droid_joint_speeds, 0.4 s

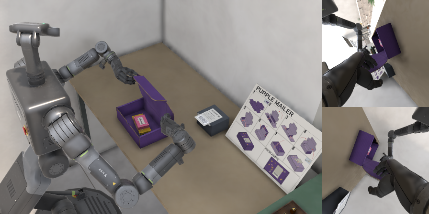R joints 26 35 -6 94 100 -80 -140, 507 -196 937, 75 55 -37, -62 78 -8, 47, tips 15 15 124, 21 78 125, 5 78 125, -12 78 122, -28 81 109. L joints 25 34 -4 95 99 -80 -140, 507 203 934, 75 -54 -38, 61 79 9, 47, tips 15 -16 125, 21 -78 126, 4 -78 125, -12 -78 122, -27 -80 109. Torso joints 289. Base. Camera -180 -1239 2166, 38 64 -67, 86 -51 0

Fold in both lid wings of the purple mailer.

[0.12, -0.08, -0.12, -0.08, -0.02, -0.07, -0.07, 0.50, 0.000, 0.000, 0.000, 0.000, 0.000, 0.000, 0.000, 0.000, 0.000, 0.000, 0.000, 0.000, 0.000, 0.000, 0.000, 0.13, -0.07, -0.11, -0.12, 0.01, -0.09, -0.13, 0.51, 0.000, 0.000, 0.000, 0.000, 0.000, 0.000, 0.000, 0.000, 0.000, 0.000, 0.000, 0.000, 0.000, 0.000, 0.000, 0.000, 0.000, 0.000, 0.000]
